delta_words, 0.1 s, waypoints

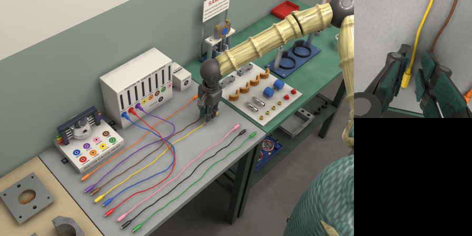R 126 1133 1021, 1 100 1, -68 0 74, 20. Camera 1174, 0 75 66, 100 0 0

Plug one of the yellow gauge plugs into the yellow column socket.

R down 22 ccw 1
